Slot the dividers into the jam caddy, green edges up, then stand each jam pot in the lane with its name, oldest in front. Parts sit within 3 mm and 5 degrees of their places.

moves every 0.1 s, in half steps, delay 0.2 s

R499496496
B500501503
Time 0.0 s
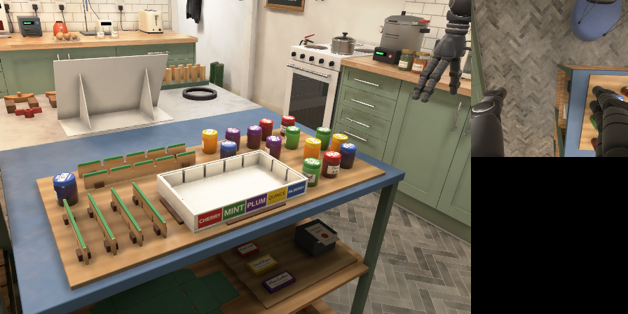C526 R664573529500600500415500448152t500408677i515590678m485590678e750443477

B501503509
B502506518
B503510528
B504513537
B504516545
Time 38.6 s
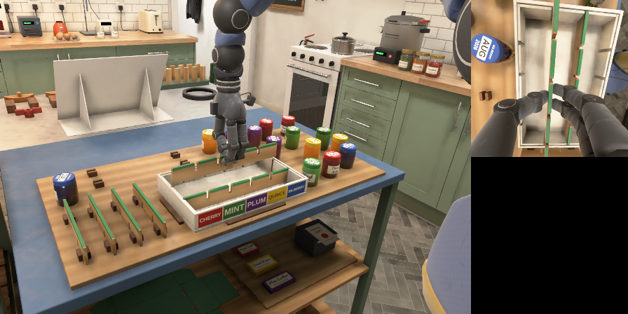C526 R499607468504600496555495416000t500490676i515511678m485512678e573441475

R499498496500500502500
R498500496501500504500
R500502498
R502504498
R504504499
R504504499
R500504498
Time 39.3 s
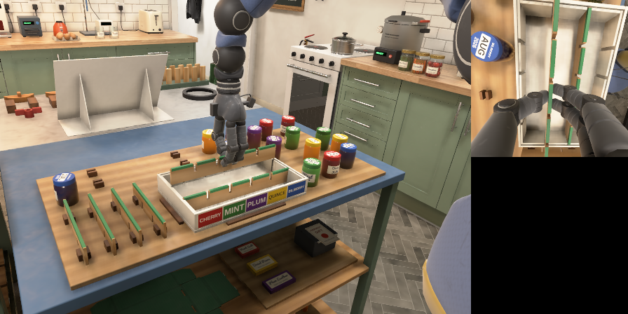C526 R498609468502600496555496416000t500490676i515511678m485512678e573442475

R498504496
R498502496
R500498498
R504498498
R507500495
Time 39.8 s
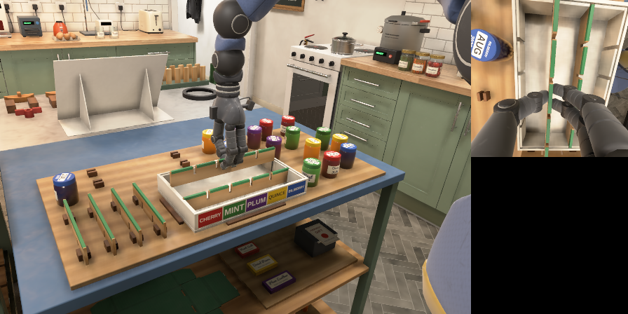C526 R498610468502600496555495416000t500490676i515511678m485512678e572444476

R506504497
R500506498
R500504498
R500500498
hold
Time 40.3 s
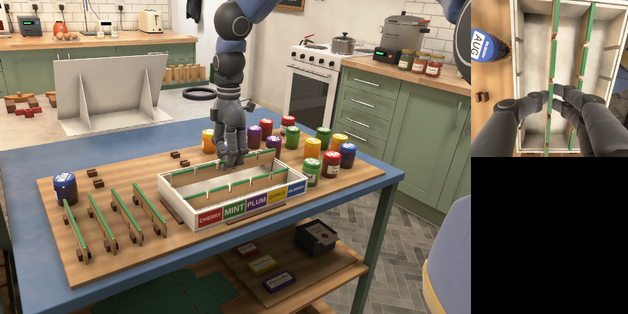C526 R498612468502600496555496416000t500490676i515512678m485512678e572445477

hold
R504510499
R504524499
R502530500
R502530500
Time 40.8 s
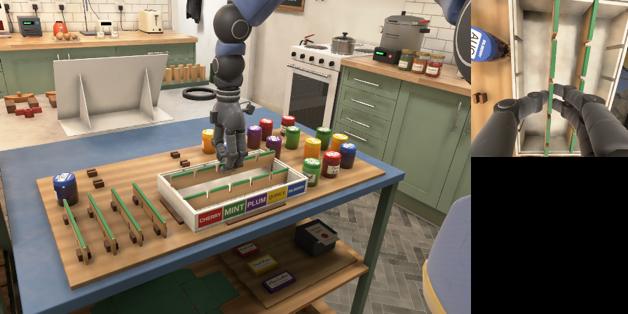C526 R499614468502600496555495416000t500490676i515512678m485512678e572446477

R504524499
R502514500
R502504498
Rt500527484
hold
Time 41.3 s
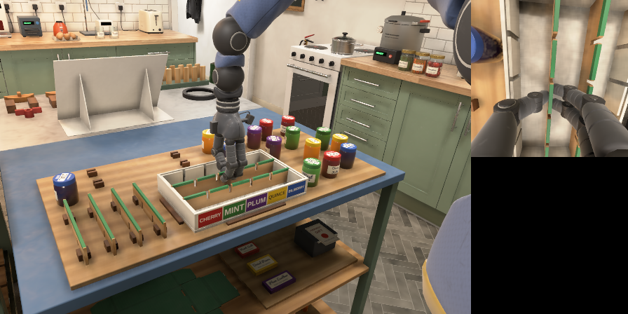C526 R499620468502600496555495416000t500490676i515512678m485512678e570452480

hold
R502506498t500514493i500487495m500487495
Rt500500501i500499500m500499500
Rt500499500i500501500m500501500
R504500498t500498500i500503500m500503500
